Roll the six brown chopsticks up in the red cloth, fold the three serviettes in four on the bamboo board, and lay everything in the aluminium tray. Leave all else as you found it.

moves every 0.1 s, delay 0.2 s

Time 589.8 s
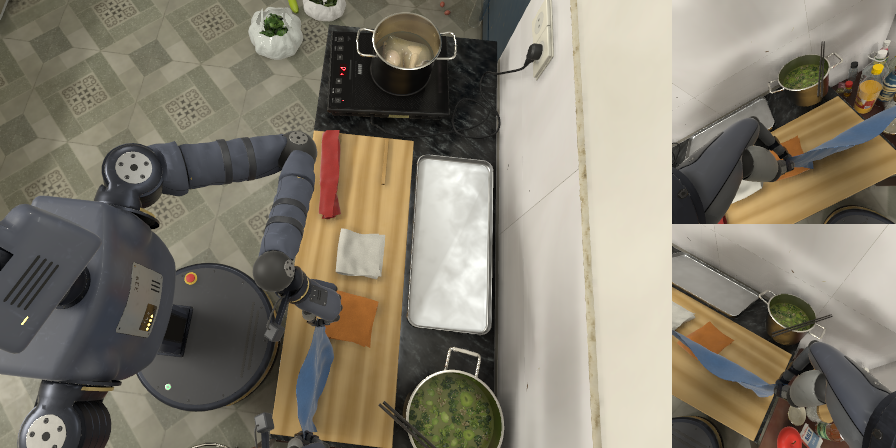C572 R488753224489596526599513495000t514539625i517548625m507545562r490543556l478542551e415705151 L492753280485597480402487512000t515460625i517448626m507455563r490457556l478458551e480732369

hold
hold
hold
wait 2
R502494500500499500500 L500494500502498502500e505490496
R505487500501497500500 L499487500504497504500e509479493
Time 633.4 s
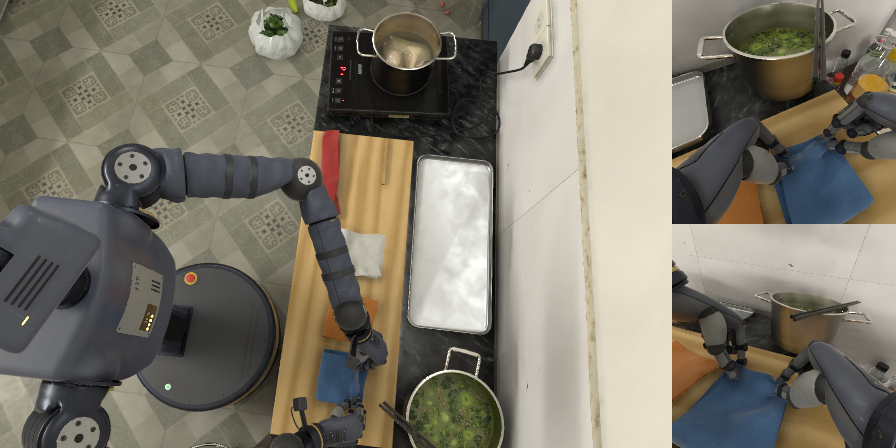C572 R514805238527583549596478485000t514539624i517553626m507544566r490542558l478540552e423746164 L517805257467586461406473520000t514462625i516446626m506456566r490458558l478459552e483734354

R500498499499500496500t500498500m499500502l500500502 L500500499498500492500m500500502r500500502
R501498500499500496500l500500501 L500500500498500492500t500501500m500500501r500500502l500500501
R502499500500500496500 L501500500499500495500r500500502e499502502
R503500500500500497500 L503500500499500497500r500500502
R504500499500500497500 L505499499499500496500r500500502
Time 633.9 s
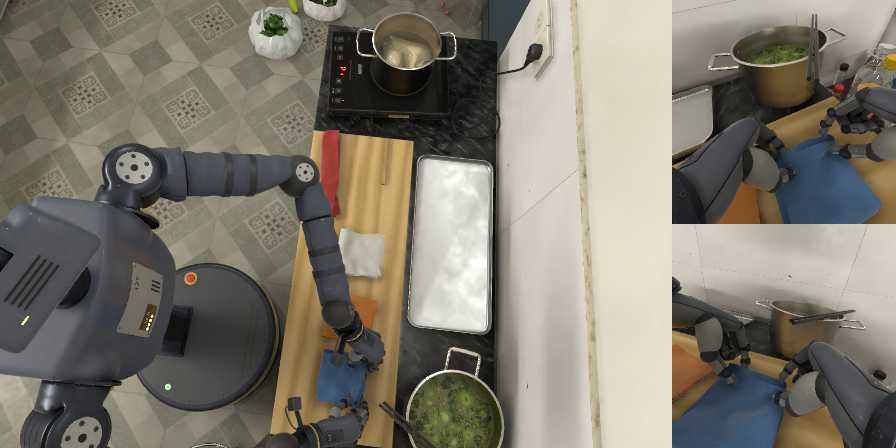C572 R515804237533581548594470485007t515531624i515563625m506544574r490540566l478539559e420749165 L518806257480589458403488521007t515469624i515437625m506456574r490459563l479461559e481737357

R506500499500500496500 L506500500499500496500r500501501
R506500499500500495500 L507499499499500496500r500501501
R506500499500500495500 L508500499499500495500
R506500499500500495500 L507500499499500495500
R506500499500500495500 L507500500499499496500
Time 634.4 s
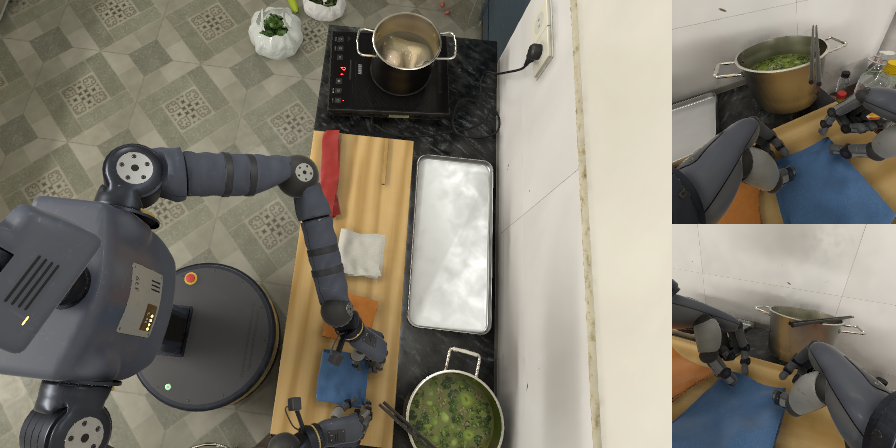C572 R518804237539578548592463486007t515531624i515563625m506544574r490540566l478539559e418753167 L521806257486589457402495521007t515469624i515437626m506456574r490460566l479461560e480738357

R504500498499500496500 L506500500499499497500
R502499499 L504499500500500497500
R498495499500500501500 L500494502
R493489499500499504500 L498489505501500501500
R487484500500498507500 L496484509502500502500e505483509
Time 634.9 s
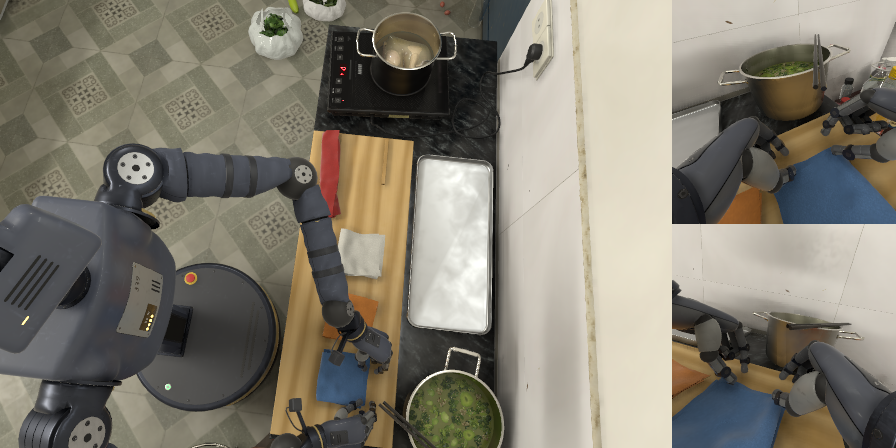C572 R520804236544576548589457486007t515531624i515563625m506544574r490540566l478539559e416757169 L525806257493589456402503521007t515469624i515437626m506456574r490460566l479461560e480740357

R483483501499497509500 L493481512503501502500
R481486503498497511500 L491483517504501502500
R482489505496498511500 L489487519504501503500
R483492508495498511500 L487491521504501503500
R483494509496497512500 L486493522504502503500
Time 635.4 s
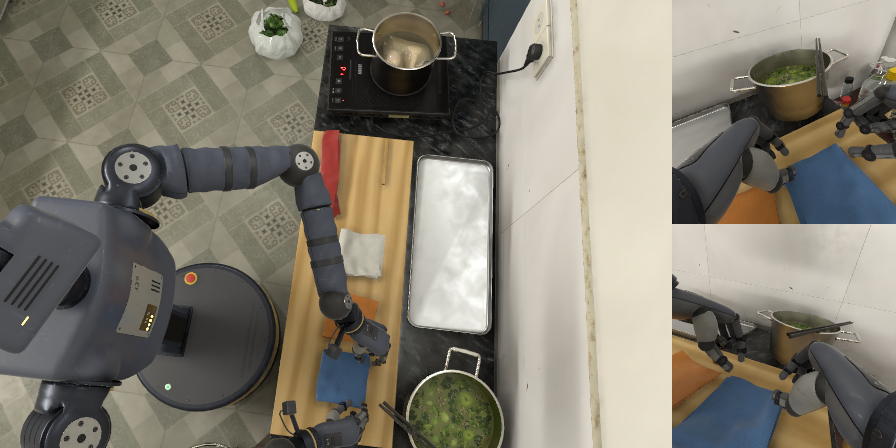C572 R513797236532582548594469490007t515531624i515563625m506544574r490540566l478539559e419744161 L522798262491591459402500522007t515469624i515437626m506456574r490460566l479461560e481733363

R483494509496497512500e513479497 L485494522504502503500
R484494509495497511500e513481498 L486495522503502503500
R485495509495497511500 L486495522503502503500
R485496510495497511500 L486495523504502503500
R487498512495497511500 L485496522504502503500e495488517
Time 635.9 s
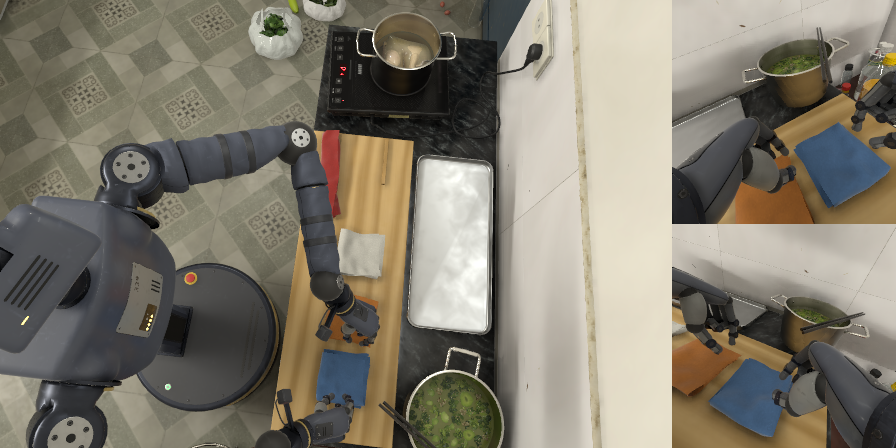C572 R503793241513590542599488495007t515531624i515563625m506544574r490540566l478539559e425733159 L514794274485593466403493524007t515469624i515437626m506456574r490460566l479461560e479727373

R489501514494497511500 L485498521504502503500e495489515
R492503515494497511500 L484502520505502503500e494492515
R494504516494497510500 L484505519505502503500e495495510
R496504513495497508500 L487506515504502503500
R496503510497498506500 L491505511503501502500
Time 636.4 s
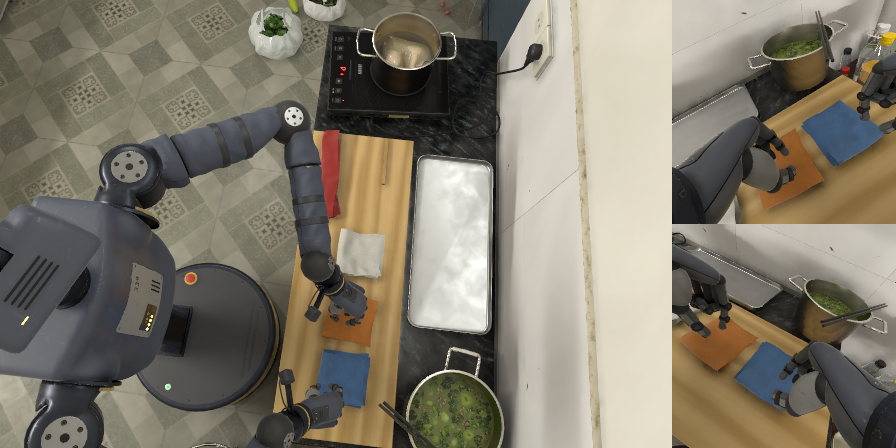C572 R496793247492594532600508501007t515531624i515563625m506544574r490540566l478539559e434729163 L506793286479594474405486526007t515469624i515437626m506456574r490460566l479461560e476722382

R498501505498499503500 L494503505
hold
hold
hold
hold
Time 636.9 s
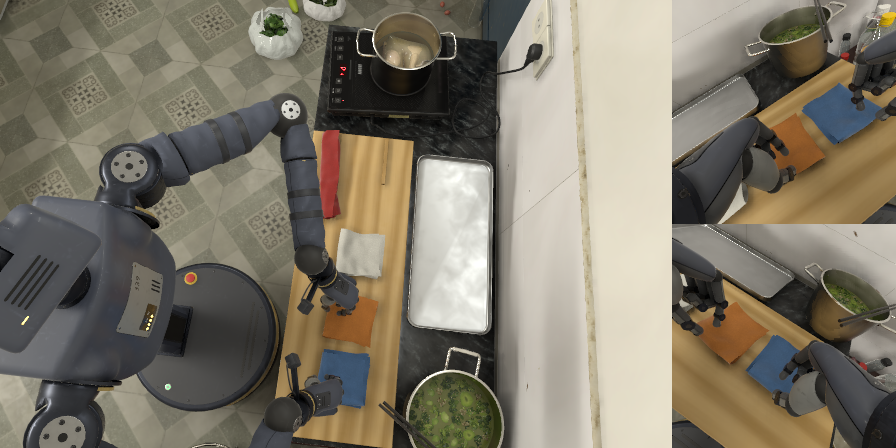C572 R494795251482595527598517503007t515531624i515563625m506544574r490540566l478539559e440729167 L501795291476595478405483527007t515469624i515437626m506456574r490460566l479461560e474722385

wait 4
R500504500t500496500i499504500 L500504500t500504500i500496500
R501510499t500493500i499507500 L500509500t500507500i500494500
R502515499 L499515500
R502518499i500504500 L499518500
R502516499 L499516500
R501512499 L499512500
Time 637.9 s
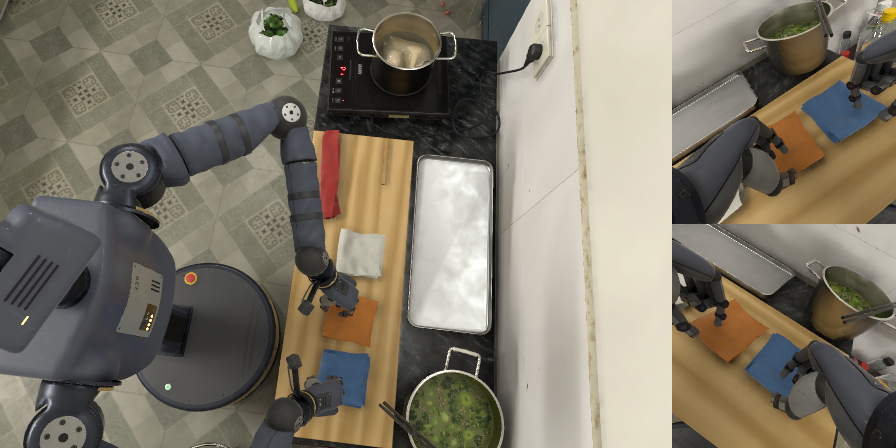C572 R494797251482595527598517503014t515527624i515567625m506544574r490540566l478539559e440731167 L501797291476595478405482527014t515474624i516433625m506456575r490460566l479461560e474724385

R501508499 L499508500
R500506500 L500505500
R500506500 L500506500
R500507500 L500508500
R500506500 L500507500
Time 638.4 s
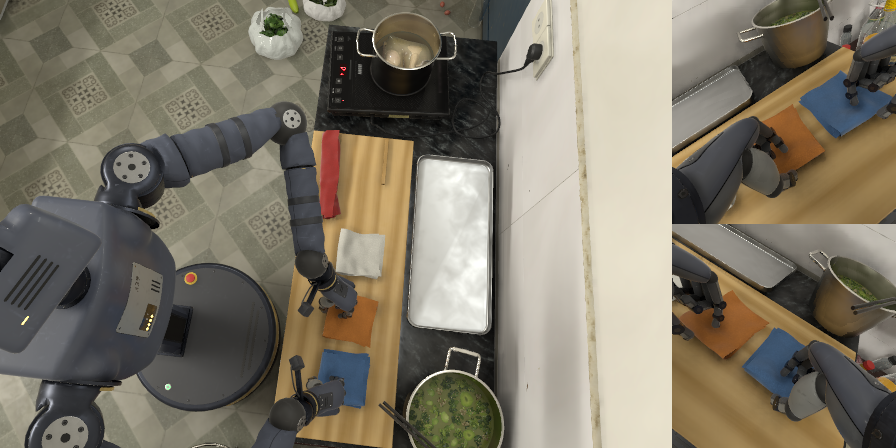C572 R495804250482595527598517503017t515524624i515569625m506544574r490540566l478539559e440734168 L501804291476595478405482527017t515476624i516431626m506456575r490460566l479461560e474728384

R500504500 L500504500
R500502500
Li499499500
hold
hold
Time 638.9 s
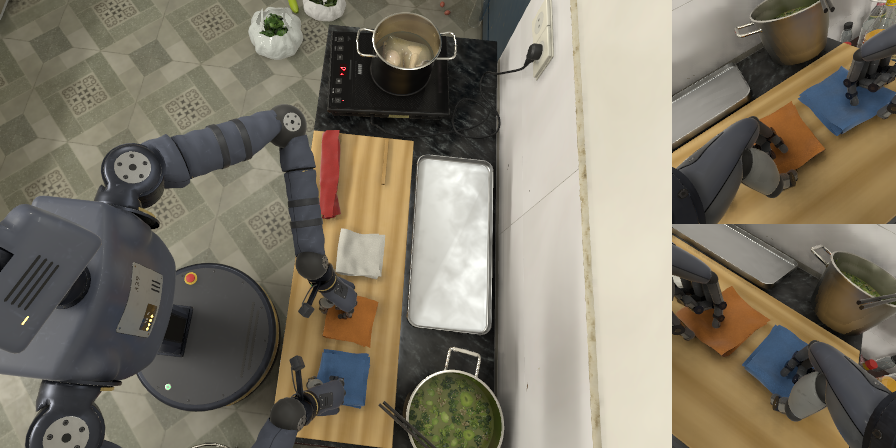C572 R495807250482595527598517503017t515524624i515569625m506544574r490540566l478539559e440735169 L501807291476595478405483527017t515476624i516432625m506456575r490460566l479461560e474729383

R497500500 L497501501
R493500501e498498497 L493501502
R489500501i499500501e497498497 L488500502i500499500e499499502
R486500501 L485501502
R485500500 L484501502501499500500
R484501500500500500500i500499500 L484500502
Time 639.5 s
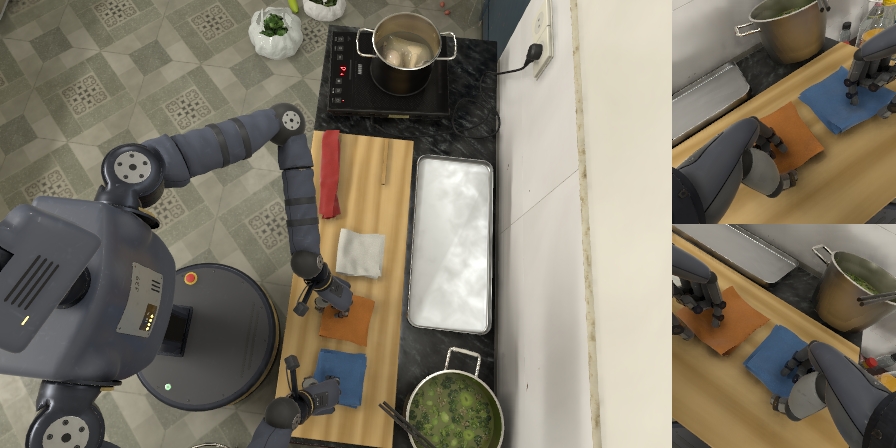C572 R492807251483595527598517503017t515524624i515570626m506544574r490540566l478539559e439735168 L497807292476595478405483527017t515476624i515431625m506456575r490460566l479461560e473729384

R484501501 L484501502
R485501501 L485501502500500500500
R485501501i500499499 L485500502
R485501501 L484501502i499500500
R485500501500500500500 L484501502500500500500
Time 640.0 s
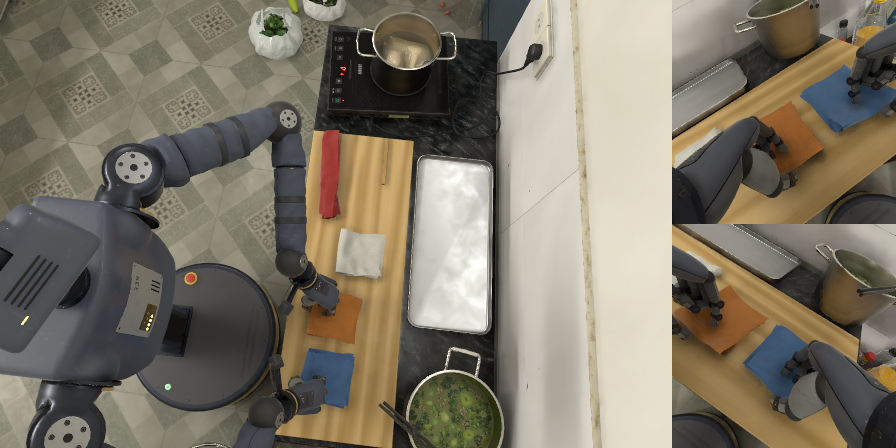C572 R484807251483595527599517503017t515524624i515570626m506544574r490540566l478539559e435736166 L489807293477595478405483526017t515476624i515430625m506456575r490460566l479461560e471731387

R485500501 L485500503
R485500501 L485501503501499500500e498502502
R486500501499500500500 L484501502e499502501
R485500501 L484501501i500501500e498503502
R485500501 L484501502500500500500e496505502
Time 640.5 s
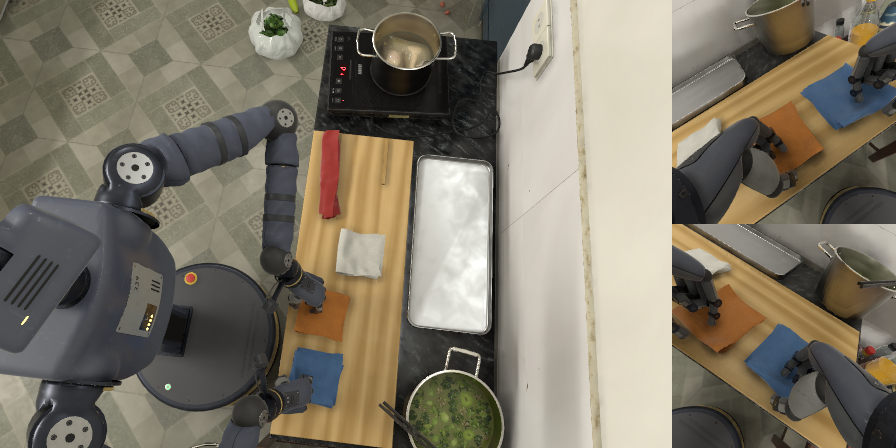C572 R475807251483595526599516503017t515524624i515569625m506544574r490540566l478539559e431737164 L481807294478595479405484525018t515476624i515430625m506456575r490460566l479461560e468733389

R485500500 L484501502e496505502
R485500501500499499500 L484501502e496505502
R485500501 L484500502500499500500e496505501
R486500501500500500500 L485500502
R489500500 L488501502
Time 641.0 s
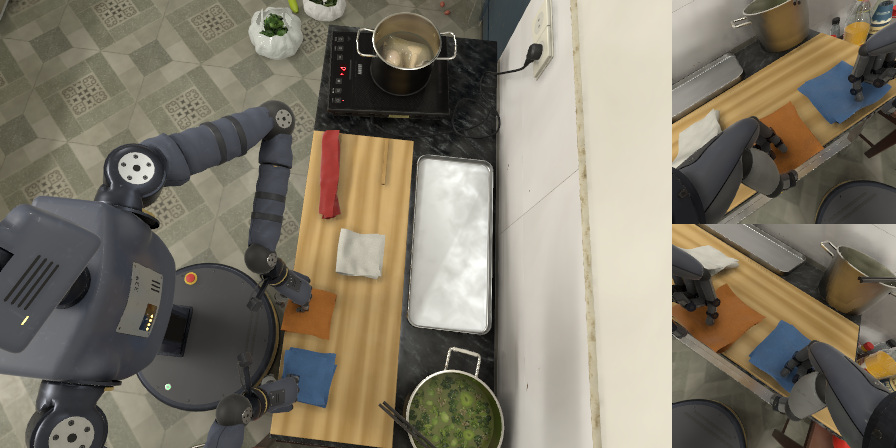C572 R467807252484595526599516504017t515524624i515569625m506544574r490540566l478539559e428738163 L472807295478595478404484525017t515476624i515431625m506456575r490460566l479461560e467736390

R491500500 L492501502
L496501501
L498500500501500500500
R500500501 Li501500500
L500501500500500500500
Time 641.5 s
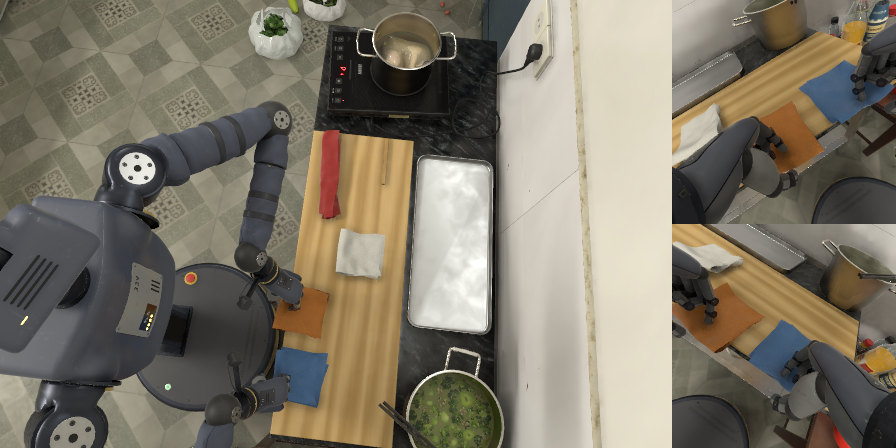C572 R463807252484595526599516503017t515524624i515569625m506544574r490540566l478539559e425739162 L468807296479595478404484524017t515476624i515431625m506456574r490460566l479461560e465737391

hold
R500500500
L500500500i499500500
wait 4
R501497500
R503495500
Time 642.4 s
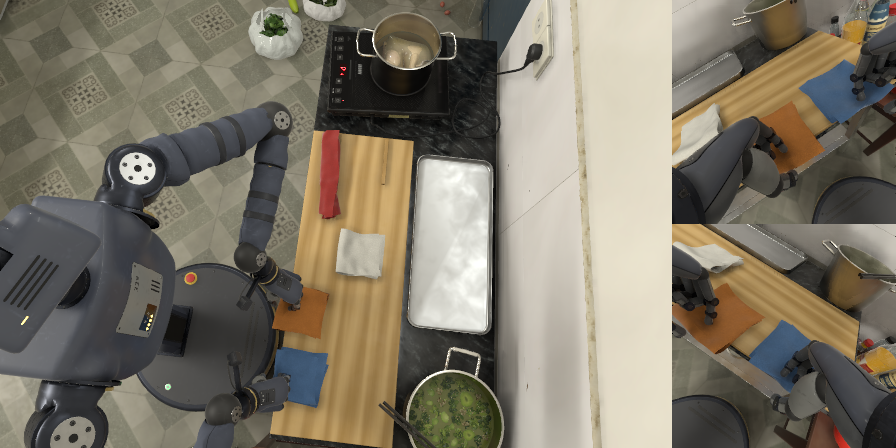C572 R463807252484595526599516504017t515524624i515569625m506544574r490540566l478539559e425739162 L468807296479595479404484524017t515476624i515431625m506456574r490460566l479461560e465738390

R507494499e507493500
R510495499500500502500e509492500 Li500499500
R512496498
R513497498500500502500
R514498498499500503500 Li499499500
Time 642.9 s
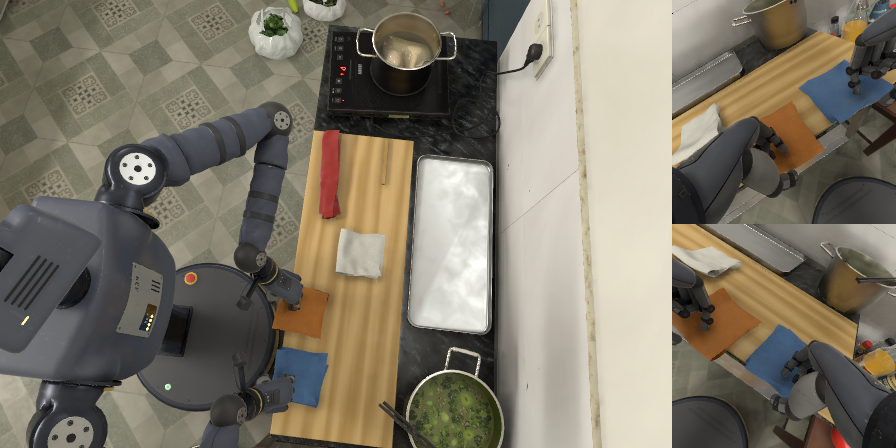C572 R465805252483595526599517503017t515524624i515569625m506544574r490540566l478539559e428737162 L468807296479595479404484524017t515476624i515431625m506456575r490460566l479461560e465738390

R514498498499500503500
R514500498500500502500
R513502499500500502500
R512502499500500502500
R512503498500500502500
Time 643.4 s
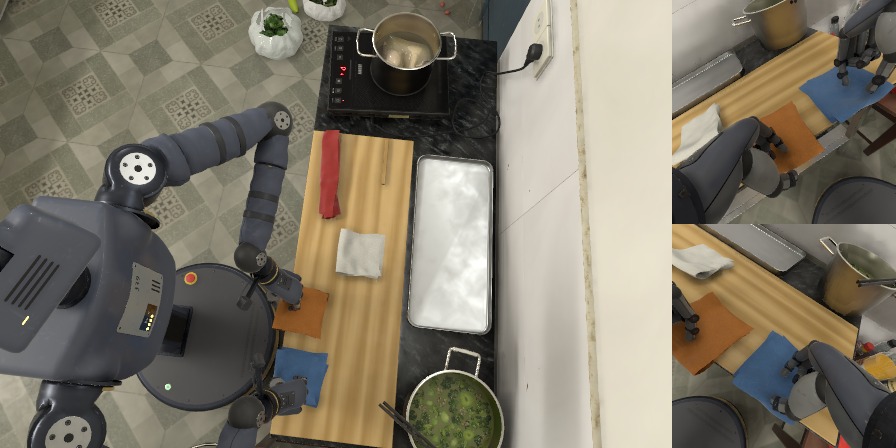C572 R473804250478594525598522503017t515524624i515569625m506544574r490540566l478539559e431735163 L468807296479595479404484524017t515476624i515431625m506456575r490460566l479461560e465738390

R508505499
R504505500
R501503500
hold
R501500499
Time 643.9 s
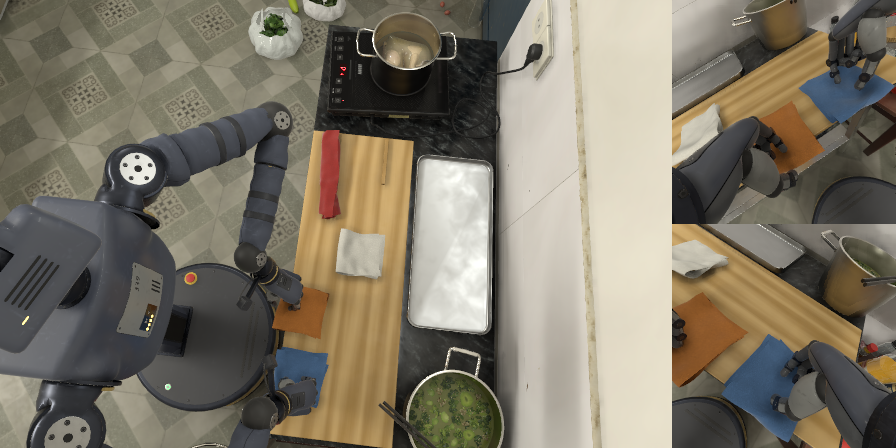C572 R478806250476594525597524503017t515524624i515569625m506544574r490540566l478539559e434735164 L468807296479595479404484524017t515476624i515431625m506456575r490460566l479461560e465738390

R503500499
R505500499 Li500499501
R506500500
R507500500
R507500499
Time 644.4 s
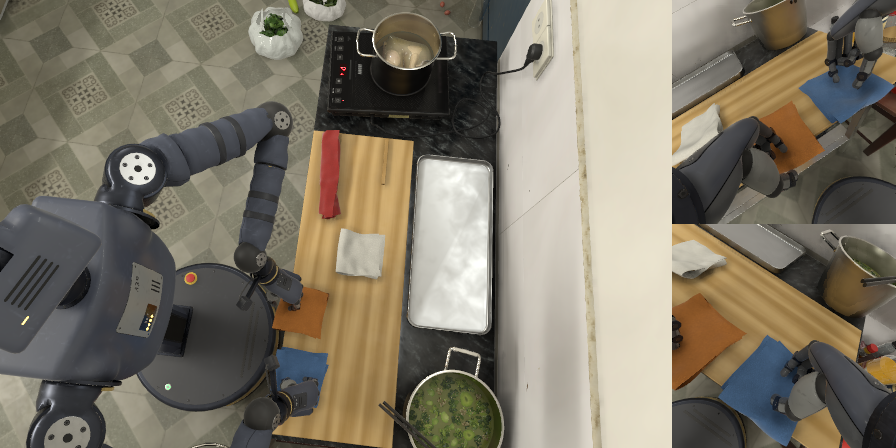C572 R479806250476594525597524503017t515524624i515569625m506544574r490540566l478539559e434735165 L468807296479595479404484524017t515476624i515431626m506456574r490460566l479461560e465738390

R506500499 Li500499500
R506500500
R505500500
R504499500
hold
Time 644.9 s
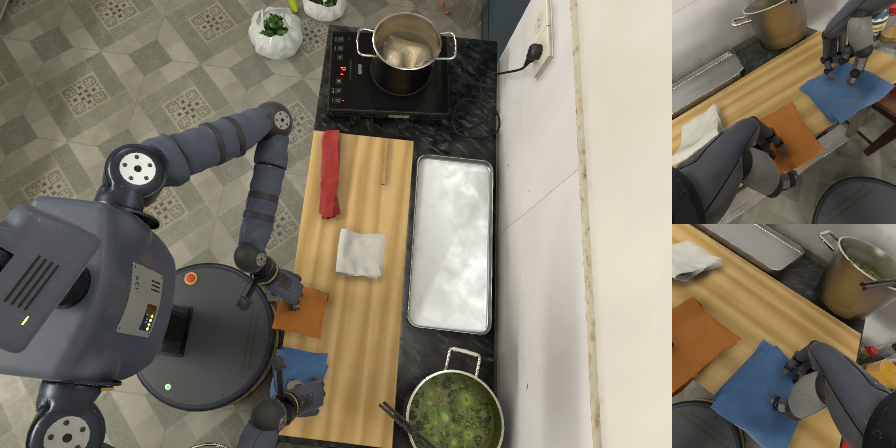C572 R482806249476594525597524503017t515524624i515569625m506544574r490540566l478539559e435735165 L468807296479595479404484524017t515476624i515431626m506456574r490460566l479461560e465738391

R500500500
Li499499499
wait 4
Li500499501
hold
hold
R499498501
R498496502e503496501
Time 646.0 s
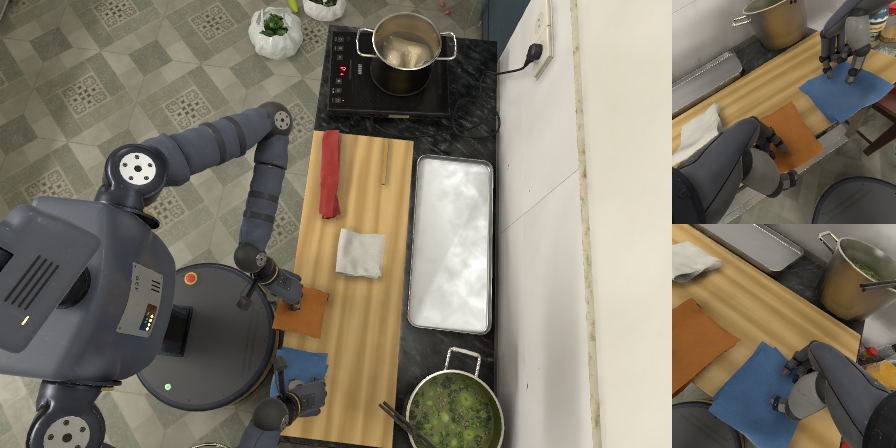C572 R483806249476594525597524503017t515524624i515569625m506544574r490540566l478539559e436735166 L468807296479595479404484524017t515476624i515431625m506456574r490460566l479461560e465738390

R496495504
R494496507
R493498508
R492499508
R492500507
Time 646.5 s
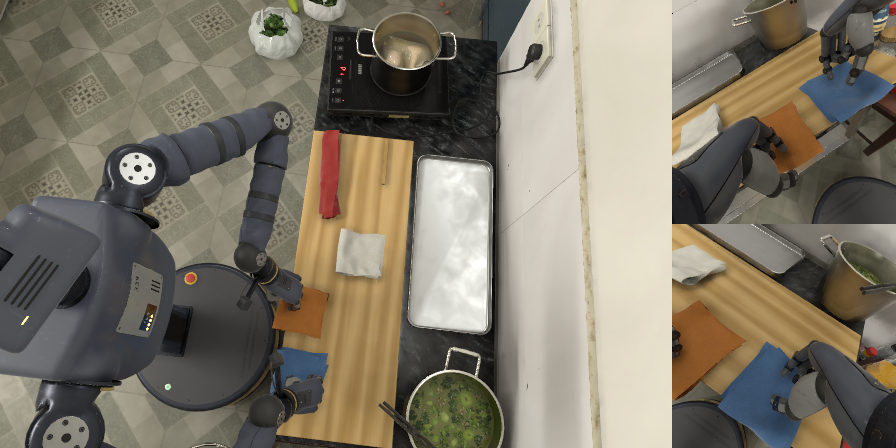C572 R481804252476594525597524503017t515524624i515569625m506544574r490540566l478539559e436734166 L468807296479595479404484524017t515476624i515431626m506456574r490460566l479461560e465738390

R492501507
R492502508
R493503508 Li499500500
R496505505
R498506502
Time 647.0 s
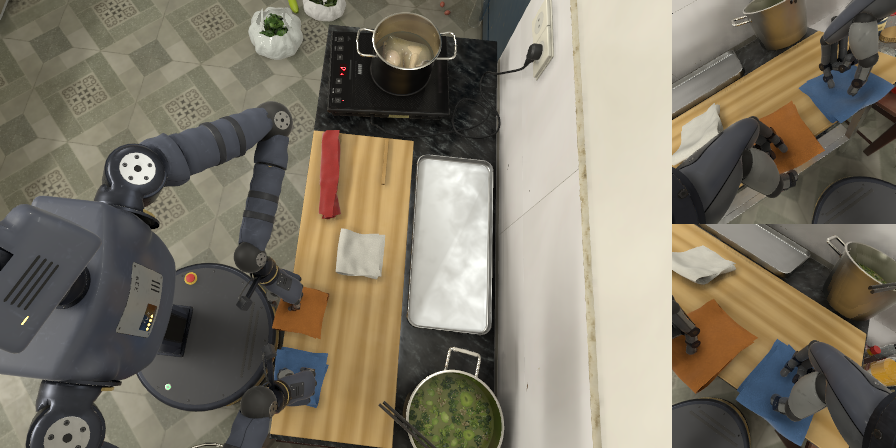C572 R477805256476594525597524503017t515524624i515569625m506544574r490540566l478539559e437736167 L468807296479595479404484524017t515476624i515431626m506456574r490460566l479461560e465738390

hold
R500501500
R501500500 Li500499500
R502500500
R504500500
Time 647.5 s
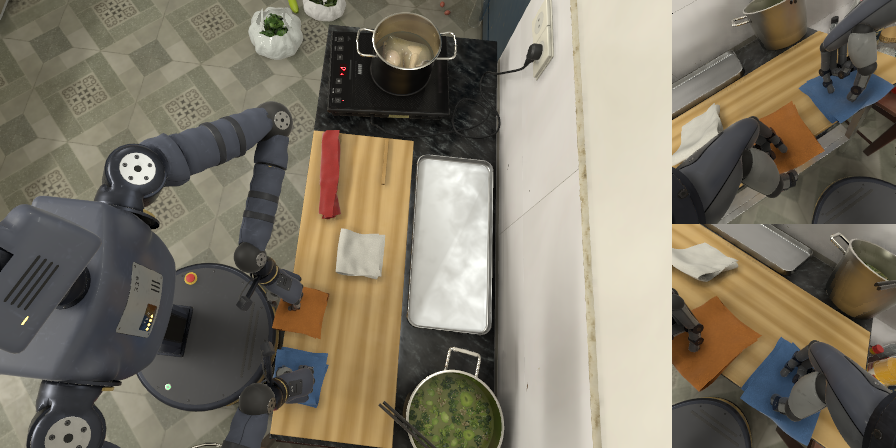C572 R476807257476594525597524503017t515524624i515569625m506544574r490540566l478539559e437738168 L468807296479595479404484524017t515476624i515431625m506456574r490460566l479461560e465738390

R506500499i500501501
R507500499
R506500499
R505500500
R504500500i499502500
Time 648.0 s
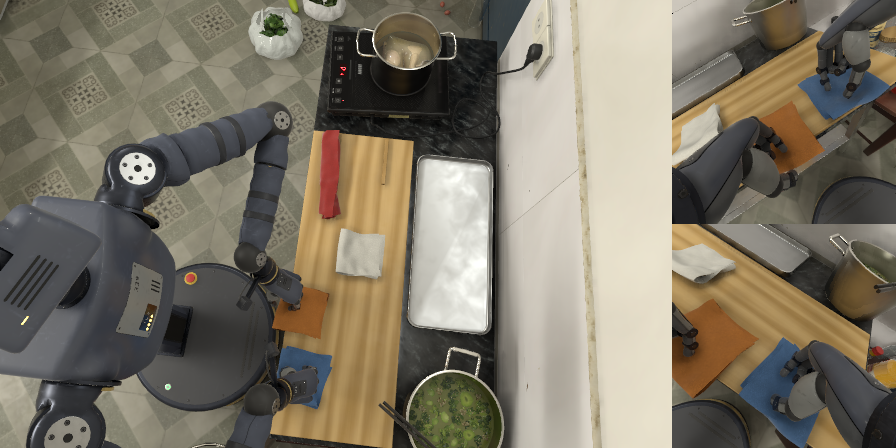C572 R479807256476594525597524503017t515524624i515568626m506544574r490540566l478539559e438738169 L468807296479595479404484524017t515476624i515431625m506456574r490460566l479461560e465738390

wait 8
R500501500 Li501500500
R500502500
R498502500
R496502500i499502500
R494502500500500499500 Li499500500
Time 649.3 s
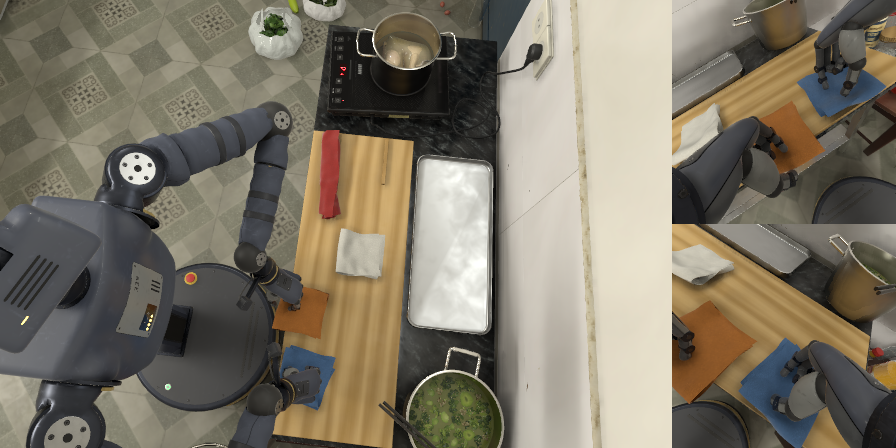C572 R480807256476594525597524503017t515524624i515569625m506544574r490540566l478539559e439738169 L468807296479595479404484524017t515476624i515431625m506456574r490460566l479461560e465738390

R492502500500500498500
R491502501500500498500
R490502501500500498500
R490502500
R491502500500500499500e497500498
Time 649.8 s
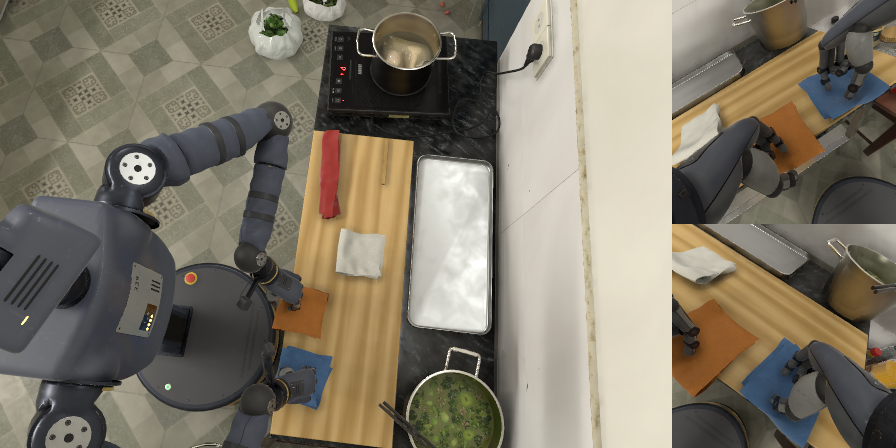C572 R477807256479595525598520503018t515524624i515570625m506544574r490540566l478539559e437739168 L468807296479595479404484524017t515476624i515431625m506456574r490460566l479461560e465738390

R491502500500500498500
R491502500500500498500i500499500
R492502501500500499500
R494502501500500499500
hold
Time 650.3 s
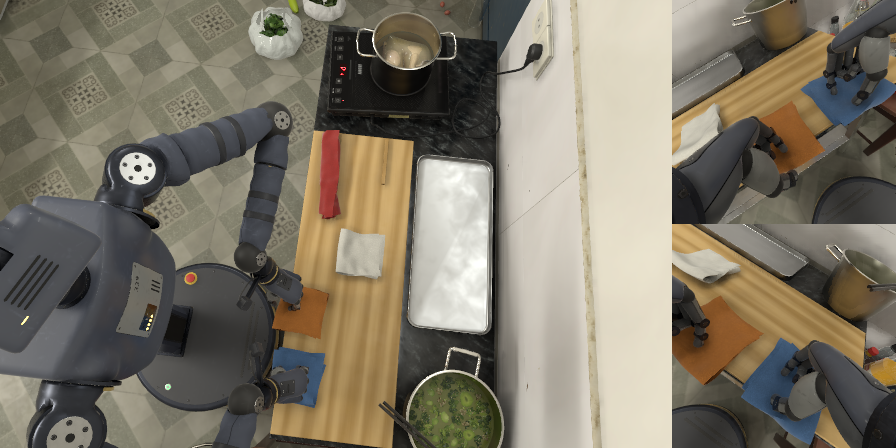C572 R473807257483595525599516503018t515524624i515570625m506544574r490540566l478539559e434740167 L468807296479595479404484524017t515476624i515431625m506456574r490460566l479461560e465738390

hold
hold
Ri500499500
Li499499501
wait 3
R498502500 Li499499500
R497502500
R496501499
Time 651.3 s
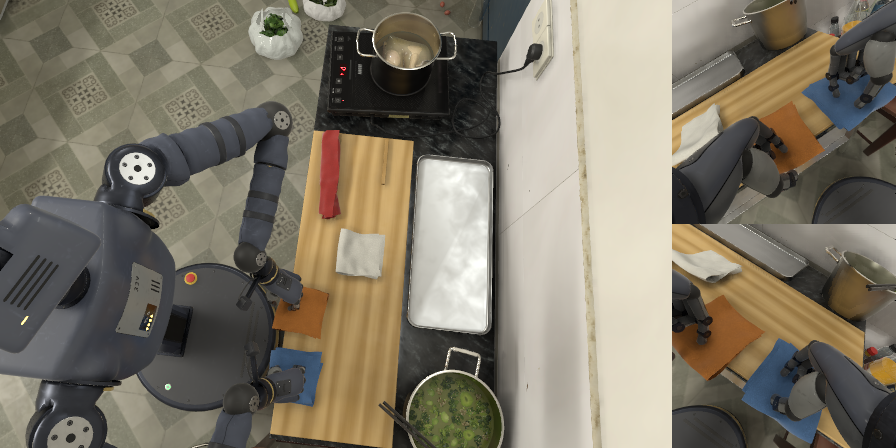C572 R472807257485595525599515503017t515524624i515569625m506544574r490540566l478539559e433740167 L468807296479595479404484524017t515476624i515431626m506456574r490460566l479461560e465738390

R496501499 Li500499499
hold
R498501500 L500500500
R497497499499500498500 L499497500500501498500
R496492498499500495500 L497493500500501495500
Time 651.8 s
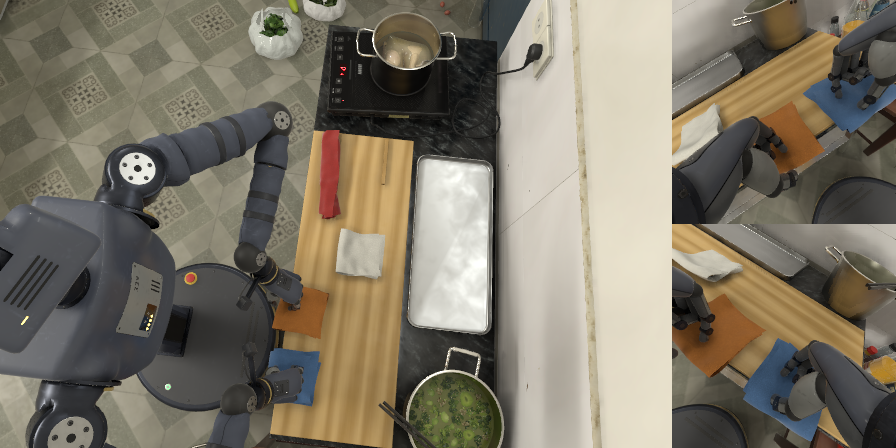C572 R471807257485595526599515503017t515524624i515569625m506544574r490540566l478539559e433740167 L468807296479595479404484524017t515476624i515431625m506456575r490460566l479461560e465738390

R494487497499500492500 L495490500499501491500
R492486498499500490500 L495490501499501490500
R494491499499500493500 L497494501499501493500
L499498500
hold
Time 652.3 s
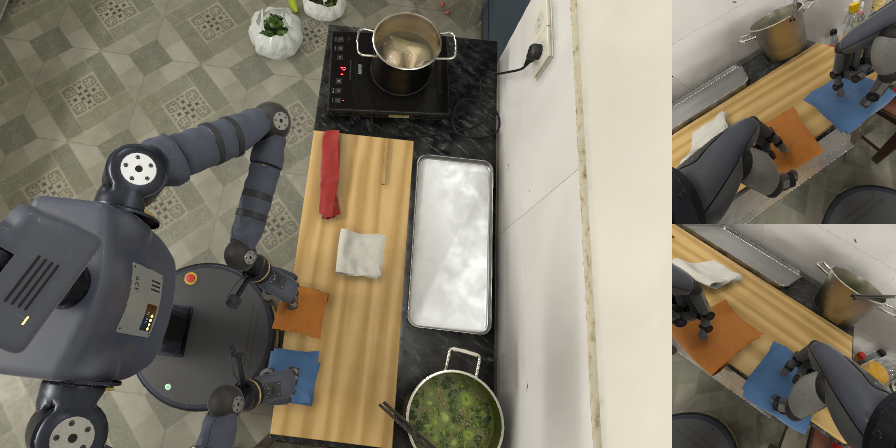C572 R468802256495597524600504503017t515524624i515569625m506544574r490540566l478539559e429741165 L466804296489597478403495526017t515476624i515430625m506456575r490460566l479461560e464739391

hold
R495501499500500495500t500496500i500505500 L497501500499500495500t500505500i500495500
R490501499499500490500t500492500i500508500 L494501501499500490500t500508500i500492500e496510498
R487502499498500488500 L492501501499500488500
R487502499498501488500e488511500 L493501500498501488500
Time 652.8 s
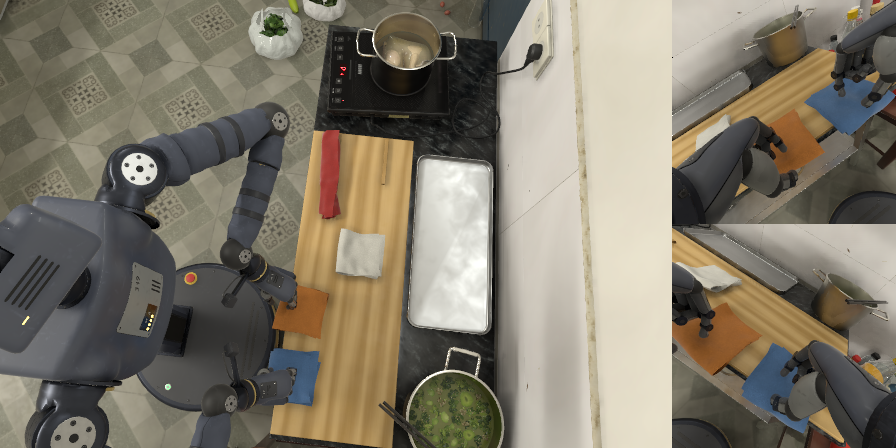C572 R468802255500597523600499503018t515524624i515570625m506544574r490540566l478539559e427742164 L466804296494597477403500526019t515477624i515429625m506456575r490460566l479461560e463741392

R488502498499501488500e487509500 L494502501498501488500
R488502499499500488500 L494503501499500488500
R487503499498500488500 L493503501499500488500
R487503499498501488500 L493502501498500488500
R488503499499501488500 L494502501498500488500
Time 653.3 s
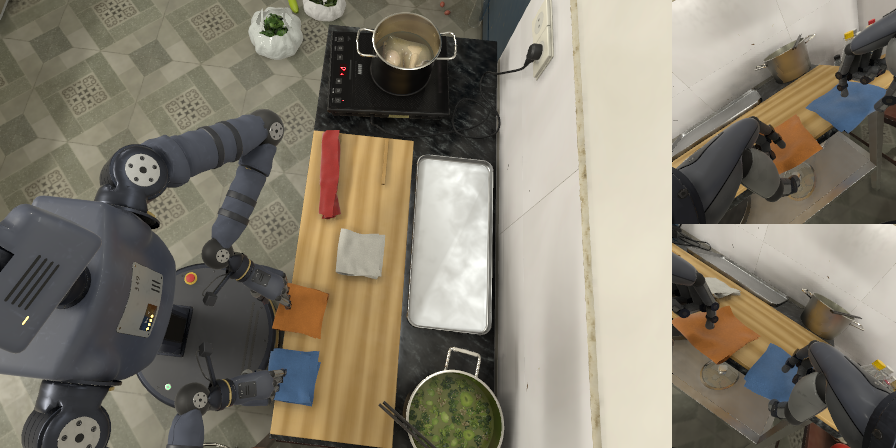C572 R462803254522595521597477503029t514517624i515577625m506544574r490540566l478539559e420747164 L463804297516596475406522527029t515484624i515422625m506456575r490460566l479461560e459748391

R489503499499500488500 L494503501499500488500e494512495
R490503499498500488500 L494503501499500488500e495511494
R491504499498501488500 L495503500498500488500
R494506500499501488500 L497505500498500488500
R497507501499501488500e497512508 L498506500498499488500
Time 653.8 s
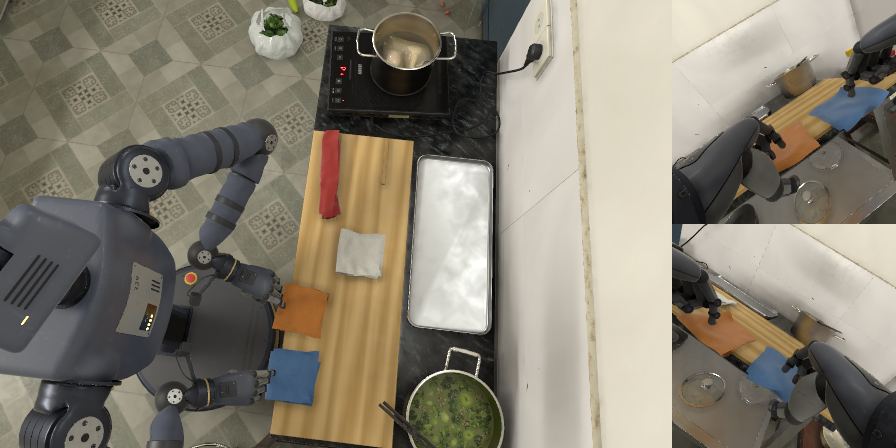C572 R456804254543589518590456503029t514516624i515577625m506544574r490540566l478539559e413753165 L461805297537589473414544526029t515484624i515422625m506456575r490460566l479461560e454754389

R499507502499502488500e499513510 L499506499498499488500e489514496
R499507501499502488500e498513510 L499506499497499488500e484514498
R498507501499501488500e497512510 L499507499497499488500e486513497
R498507501499501488500e498512510 L499507499498499488500
R499507501499502488500 L499506499498499488500e489512495
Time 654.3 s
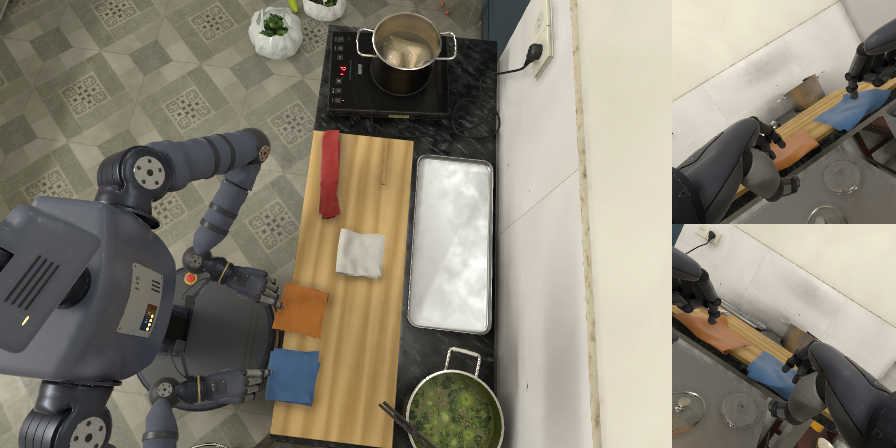C572 R455807254560579515579439502029t514516624i515577625m506544574r490540566l478539559e410760170 L460807297554579470424561523029t515484624i515422625m506456575r490460566l479461560e448762387

R499507502499502488500 L499506499498499489500e484512497
R498507502499501488500 L499506500498499489500e487511495
R498507501499501489500 L499506500498499489500
R499506501499501491500 L500505499498499490500
R500504501499501493500 L500504499498499493500e492507496
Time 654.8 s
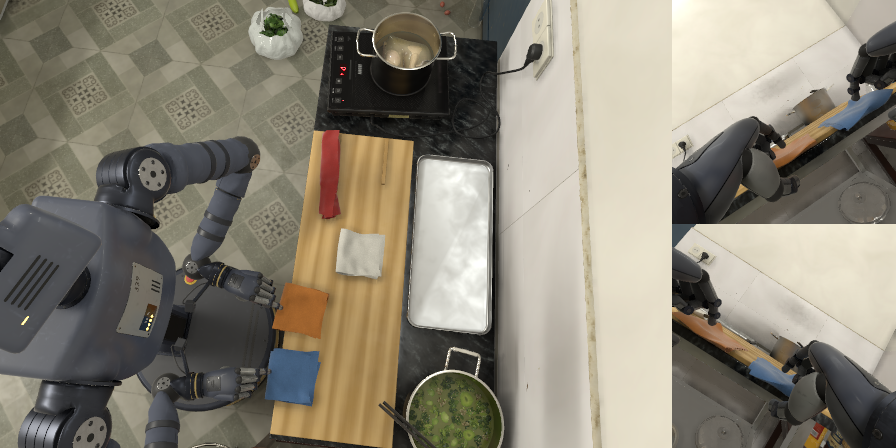C572 R455810255578561511561421502029t514516624i515577625m506544574r490540566l478539559e409766176 L460810296572562468441578519029t515484624i515422625m506456575r490460566l479461560e442768384

L500502499499500497500e493504500
hold
R500500500500500500500
L500500500
hold
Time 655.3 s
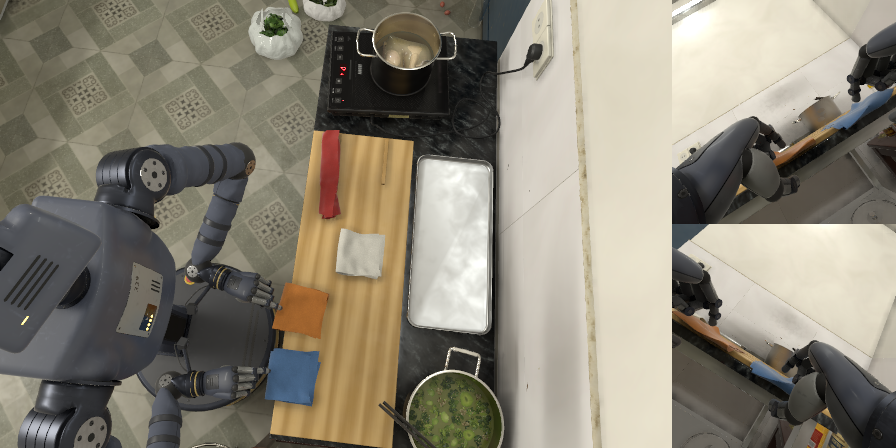C572 R455812255584553510553415502029t514516624i515577625m506544574r490540566l478539559e409769179 L461812296578553467449585516029t515484624i515422625m506456575r490460566l479461560e439771382

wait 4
R503500498 L503500500
R508500497 L507500500
R513501497 L511500499
R516501496 L514501499
R517501496 L515501500
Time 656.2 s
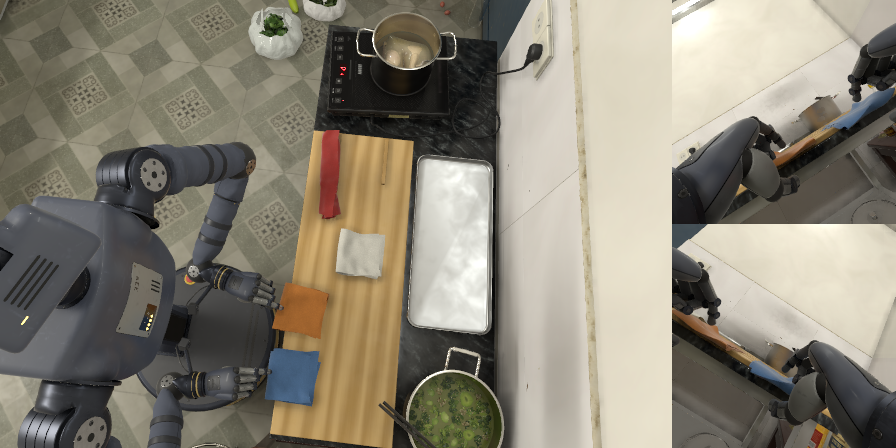C572 R456812254584553510553415502029t514516624i515577625m506544574r490540566l478539559e409769179 L462812296578553467449585516029t515484624i515422625m506456575r490460566l479461560e440771382

R516500496 L514500500
R513500497 L512500499
R509500497 L509500499
R505500499
hold
